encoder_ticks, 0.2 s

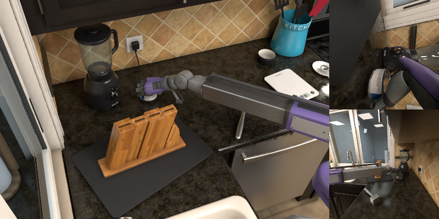R joints -39 86 308 17 -28 -69, 785 625 41, 65 6 -76, 7 99 13, 80, tips 16 -2 122, 22 93 122, 4 92 123, -12 87 119, -28 87 105. Torso joints 665. Camera -325 940 1116, 66 -23 -72, -34 -94 0
1599,3021,308,2245,1725,1262,80,16,-2,122,22,93,122,4,92,123,-12,87,119,-28,87,105,665

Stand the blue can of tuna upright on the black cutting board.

1599,3043,307,2234,1704,1276,64,17,32,119,20,76,124,4,78,122,-12,88,119,-28,87,105,665
